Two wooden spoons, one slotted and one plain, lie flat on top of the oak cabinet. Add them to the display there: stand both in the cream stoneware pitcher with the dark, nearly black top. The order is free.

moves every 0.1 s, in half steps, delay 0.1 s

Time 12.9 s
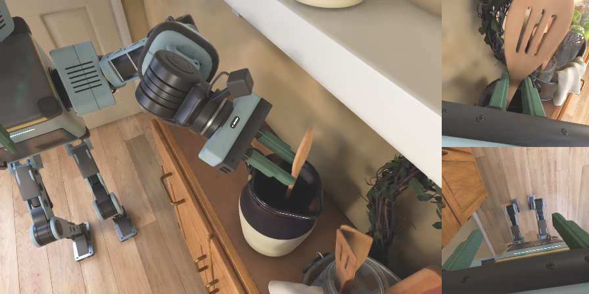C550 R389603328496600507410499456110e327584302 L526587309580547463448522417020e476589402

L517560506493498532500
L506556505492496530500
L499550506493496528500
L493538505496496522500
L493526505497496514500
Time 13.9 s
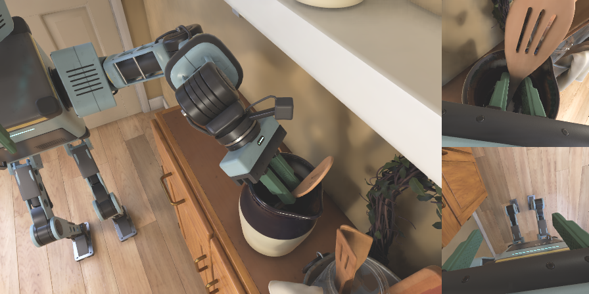C550 R389603328496600507410499456110e327584302 L528605311563567461448499414020e480596404

hold
hold
hold
L497496501
L489482504
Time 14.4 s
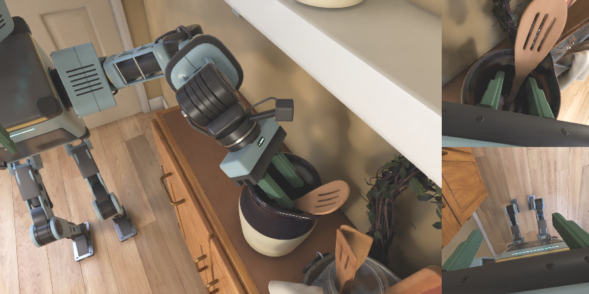C550 R389603328496600507410499456110e327584302 L528605311563567461448499414035e480596403

L479464507e496492500
L465442512
L454426515
L436424513505496503500
L421442510513492506540
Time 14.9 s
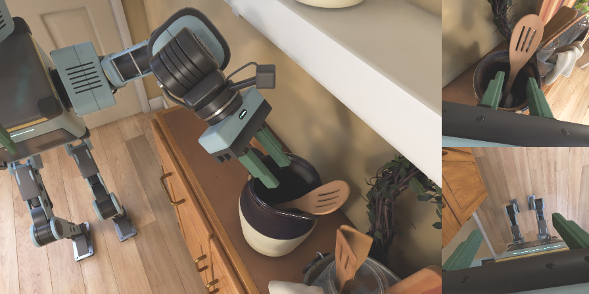C550 R389603328496600507410499456110e327584302 L519591314563568461448499414035e478591404

L416480521520490510540e475468479
L422520540525490517540e490488493
L444558550524494523540
L464584556522498524539e518512536
L480598559519500525500e520514550
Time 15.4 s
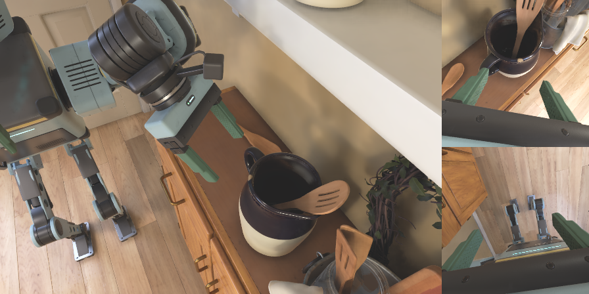C550 R389603328496600507410499456110e327584302 L499597325553583481453510412095e474585404

L486600560518502527500e518514554
L493598559519504529500e520524550
L498592562519508529500e525536544
L503582562518510531500e526544542
L507568562520510532500e518534536
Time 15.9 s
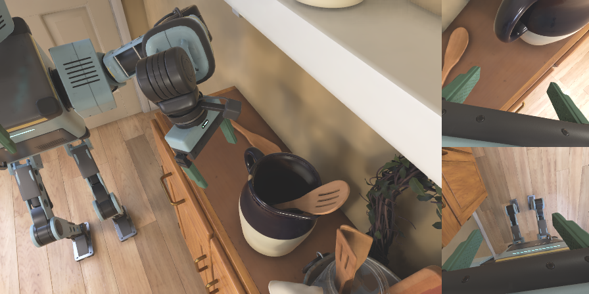C550 R389603328496600507410499456110e327584302 L497622341528596494445511417106e480593418

L512550562520510532500e510522529
L514536558518512531500e505512527
L517526560519514529500e501502521
L520518559519512529500e497494514
L523510558519512529500e496488504
